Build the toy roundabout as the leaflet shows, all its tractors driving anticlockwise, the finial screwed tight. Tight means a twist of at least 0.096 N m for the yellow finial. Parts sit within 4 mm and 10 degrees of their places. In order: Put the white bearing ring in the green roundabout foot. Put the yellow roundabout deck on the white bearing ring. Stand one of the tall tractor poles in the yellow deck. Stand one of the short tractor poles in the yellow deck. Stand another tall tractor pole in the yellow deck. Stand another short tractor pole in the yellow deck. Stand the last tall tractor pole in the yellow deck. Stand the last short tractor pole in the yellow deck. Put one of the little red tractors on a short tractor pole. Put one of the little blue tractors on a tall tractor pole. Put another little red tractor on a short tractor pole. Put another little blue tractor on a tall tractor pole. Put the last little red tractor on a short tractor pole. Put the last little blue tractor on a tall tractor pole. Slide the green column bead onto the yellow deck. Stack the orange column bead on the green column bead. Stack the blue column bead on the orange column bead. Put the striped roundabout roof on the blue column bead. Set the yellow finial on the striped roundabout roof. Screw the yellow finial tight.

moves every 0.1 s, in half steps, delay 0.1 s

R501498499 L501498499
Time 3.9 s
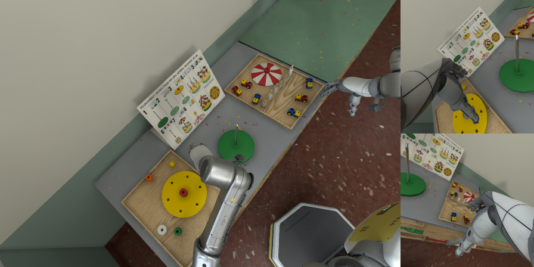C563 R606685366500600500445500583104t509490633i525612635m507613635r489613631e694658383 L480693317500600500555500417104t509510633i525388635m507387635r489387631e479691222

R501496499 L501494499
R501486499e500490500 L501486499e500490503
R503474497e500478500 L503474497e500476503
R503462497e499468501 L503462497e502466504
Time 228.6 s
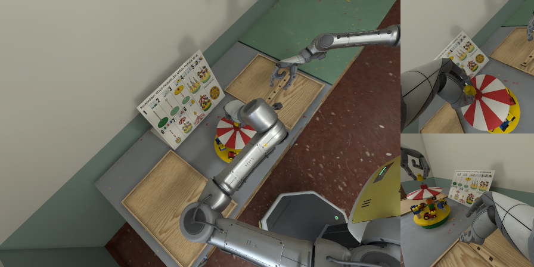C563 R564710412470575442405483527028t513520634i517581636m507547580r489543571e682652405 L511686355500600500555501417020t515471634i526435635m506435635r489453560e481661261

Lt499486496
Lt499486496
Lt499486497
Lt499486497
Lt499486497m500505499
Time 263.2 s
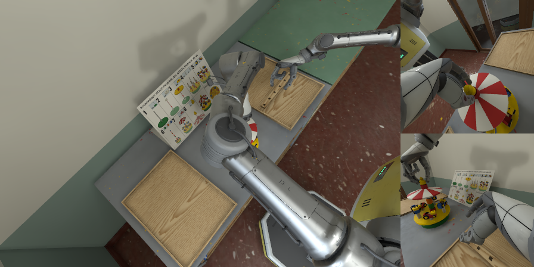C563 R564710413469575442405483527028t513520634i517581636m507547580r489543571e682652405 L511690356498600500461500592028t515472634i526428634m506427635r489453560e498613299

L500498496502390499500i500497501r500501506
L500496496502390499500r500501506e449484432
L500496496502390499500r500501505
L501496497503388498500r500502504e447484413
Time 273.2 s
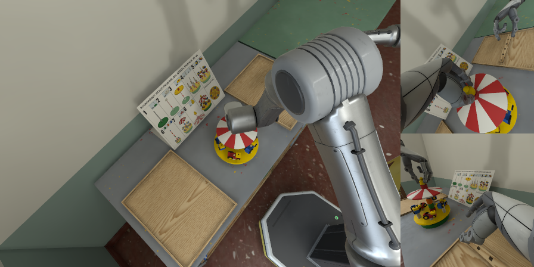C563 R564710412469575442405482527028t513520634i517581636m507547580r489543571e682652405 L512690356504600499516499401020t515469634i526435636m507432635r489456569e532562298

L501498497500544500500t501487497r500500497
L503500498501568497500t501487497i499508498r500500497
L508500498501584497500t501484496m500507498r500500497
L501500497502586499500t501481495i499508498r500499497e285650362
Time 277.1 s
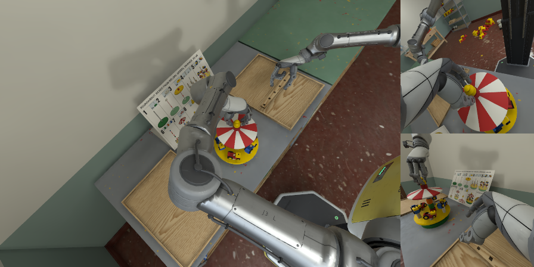C563 R564709412469575442405483527028t513520634i517581636m507547580r489543571e682652405 L511690356499600496407498464033t515474634i526425635m507425635r489457571e481603271

L502500496502402499500e534388491
L503498498503406501500
L502496496503424501500
L501496495503446501500
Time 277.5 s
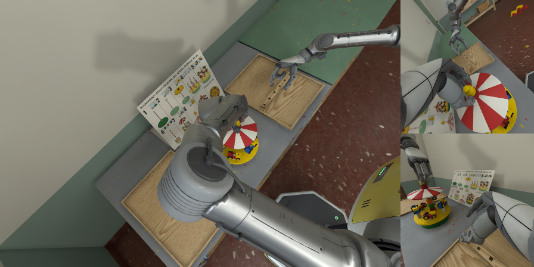C563 R564710412470575442405483527028t513520634i517581636m507547580r489543571e682652405 L512691356503600496452498412033t515474634i526425635m507425635r489457571e494577275

L497498495503472501500
L496498493501490502500
hold
hold
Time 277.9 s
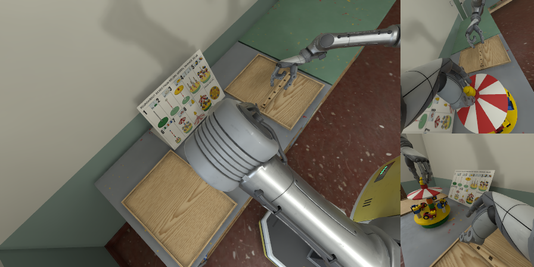C563 R564710412470575442405483527028t513520634i517581636m507547580r489543571e682652405 L511690356504600498469499405033t515474634i526425635m507425635r489457571e501571279

hold
hold
Lt501496500i500503500m500504500
Lt501495500i500504500m500505500
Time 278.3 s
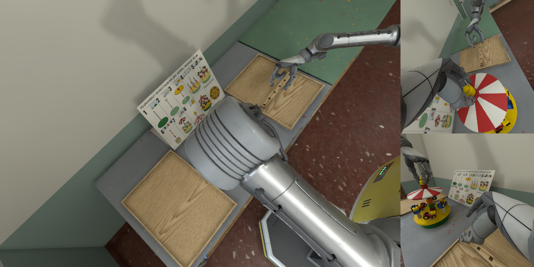C563 R564710412469575442405482527028t513520634i517581636m507547580r489543571e682652405 L512690356503600498469499405033t515474634i526425635m507425635r489457571e502571280

Lt501495500i500504500m500505500
Lt500501500i500504500m500505500
Lt500501500i500504500m500505500
Li500505500m500501500
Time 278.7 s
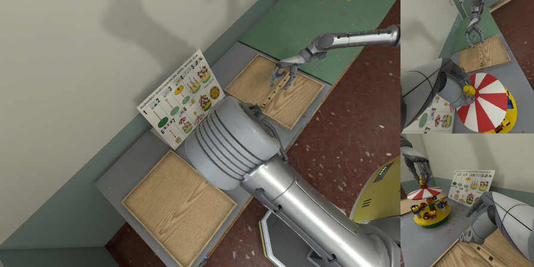C563 R564709412470575442405483527028t513520634i517581636m507547580r489543571e682652405 L512690356503600498469499405025t515471634i526430635m507431636r489457571e502571280

Li500505500
Li500505500
Lt500498500i500501500m500501500
Lt501485496i499506498m499508497r500500499
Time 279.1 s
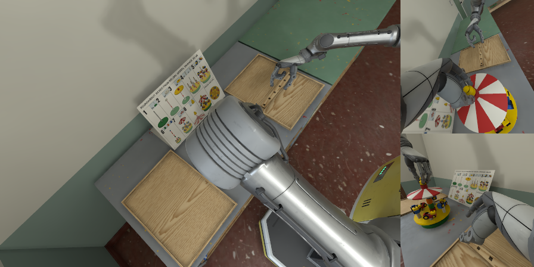C563 R564710412469575442405483527028t513520634i517581636m507547580r489543571e682652405 L512690356503600498469499405024t515472634i526434636m507431636r489457571e502571280

Lt503475492i498511496m499512495r500500497
Lt502476492i498512496m499512495
Lt502477493r500500497
Lt502477493i497512496m500512495r500500497
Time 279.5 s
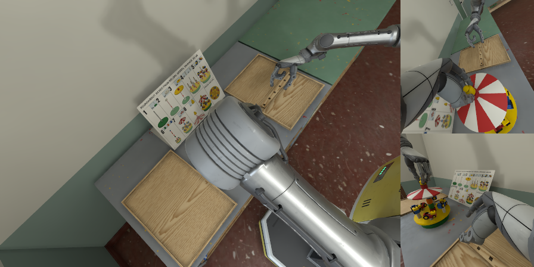C563 R564710412470575442405483527028t513520634i517581636m507547580r489543571e682652405 L512690356503600498469499405019t515469634i526435635m506433635r489457568e501571280

Lt502477492r500500497
Lt502477492r500500497
Lt502477492r500499497
Lt501477492r500499497
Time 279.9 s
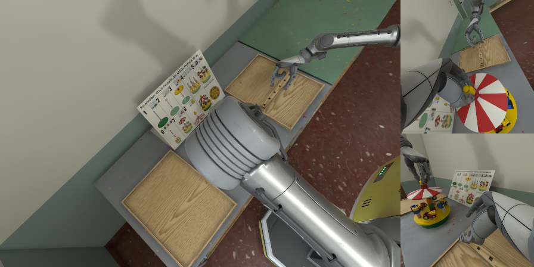C563 R564710412470575442405483527028t513520634i517581636m507547580r489543571e682652405 L512690356503600498469499405019t515469634i525434635m507433635r489456564e501571280

Lt501477492r500499497
L498498497t501477492r500499498
Lt501477493r500499498
Lt501477493r500499499
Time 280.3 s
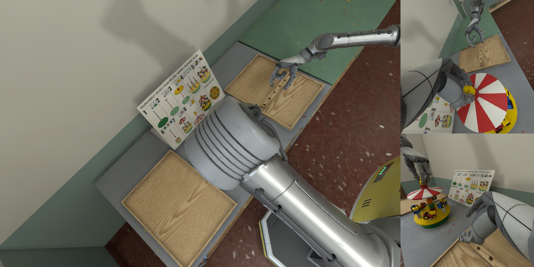C563 R564710412469575442405482527028t513520634i517581636m507547580r489543571e682652405 L512690356503600498469499405019t515469634i525434635m507433635r489455561e501571280

L498498497t501474491i498514495m499513495r500498499
Lt502470489i498516494m499515494
L498498497500506500500t502468487i497517493m499516492
L501498497500524500500t502468487
L503500498500546500500t502468487
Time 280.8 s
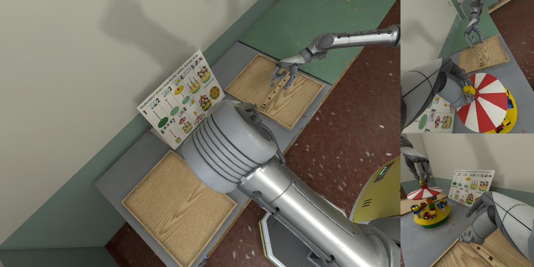C563 R565710413469575442405482527028t513520634i517581636m507547580r489543571e682652405 L512690356503600497462499408019t515469634i525435635m506434635r489453560e497574277

L501500497500570500500t501471489i498514494m500513494
L495498496502588499500t502467487i498516494m500515494e406668454
L495498496502596499500t502466487i498515494m500514494
L502498499501602497500t501468488i497517494m499516493e491612543
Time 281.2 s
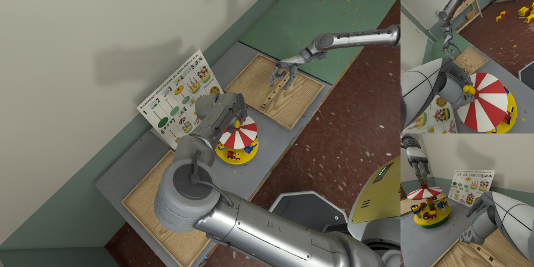C563 R564709412470576442405483527028t513520634i517581636m507547580r489543571e682652405 L511690356500600497416498446019t516468634i526434635m507433635r489453560e479603268

L502500499499606498500t501469488m499517492
L500498500499606498500t501469488e536562586
L501498497499606498500t501469488e549540592
L501500497500602500500t501469488
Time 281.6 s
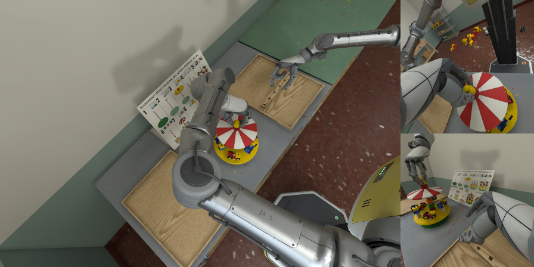C563 R564710412470575442405483527028t513520634i517581636m507547580r489543571e682652405 L511690355499600497402499520018t516468634i527434635m507432635r489453560e485616282

L502500499498582501500t501469488
L501502497498556501500t501469488e537512550
L501506497499542503500t501469488
L501506497499540503500t501469488
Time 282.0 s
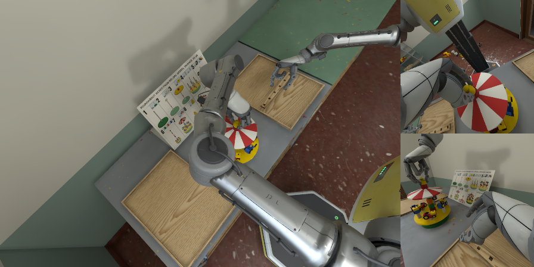C563 R564710412470575442405482527028t513520634i517581636m507547580r489543571e682652405 L511691355498600498420500560018t516468634i527434635m507432635r489453560e490618291

L502506499499540503500t501469488
L502506499500540500500t501469487e526504531
L501506497500540500500t501469487
L501506497501540502500t501469488
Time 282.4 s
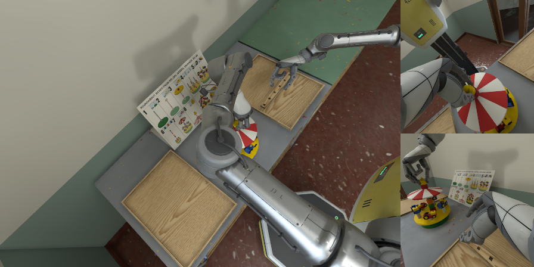C563 R564709412469575442405482527028t513520634i517581636m507547580r489543571e682652405 L511691355498600499443500582018t516468634i526434635m507433635r489453560e495619297

L502506499499542503500t501469488e527490526
L502506499498540501500t501469488e530482526
L502506499500526500500t501469488
Lt501469488i496518493
